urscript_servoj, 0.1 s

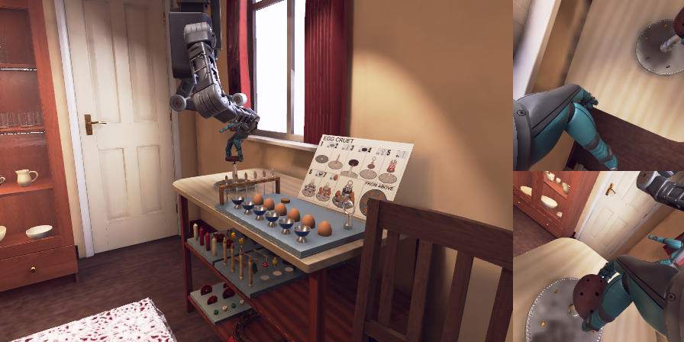R joints 8 44 -65 118 61 -64 -69, 170 -64 144, -1 1 -100, -55 83 1, 81, tips 15 -2 125, 24 95 126, 6 94 125, -10 43 56. L joints -39 19 -7 138 9 -104 12, 143 241 203, -70 11 -71, -71 5 70, 96, tips 15 12 123, 21 -106 124, 4 -106 125, -13 -107 122. Torso joints 634. Base. Camera 163 -1738 436, 6 98 -21, 100 -7 -1
servoj([0.1457, 0.7620, -1.1265, 2.0638, 1.0587, -1.1169, -1.1968]) # right
rq_move(39) # right
set_thumb([0.015, -0.002, 0.125]) # right
set_index([0.024, 0.095, 0.126]) # right
set_middle([0.006, 0.094, 0.125]) # right
set_ring([-0.010, 0.043, 0.056]) # right
servoj([-0.6799, 0.3251, -0.1251, 2.4070, 0.1593, -1.8176, 0.2130]) # left
rq_move(0) # left
set_thumb([0.015, 0.012, 0.123]) # left
set_index([0.021, -0.106, 0.124]) # left
set_middle([0.004, -0.106, 0.125]) # left
set_ring([-0.013, -0.107, 0.122]) # left
set_torso([0.634])
set_base([0.000, 0.000, 0.0000])

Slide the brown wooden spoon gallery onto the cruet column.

servoj([0.1424, 0.7532, -1.1317, 2.0367, 1.0570, -1.1036, -1.2139]) # right
rq_move(78) # right
set_thumb([0.015, 0.019, 0.126]) # right
set_index([0.023, 0.084, 0.127]) # right
set_middle([0.006, 0.081, 0.124]) # right
servoj([-0.6801, 0.3250, -0.1245, 2.4070, 0.1602, -1.8172, 0.2127]) # left
set_base([0.000, 0.000, -0.0002])
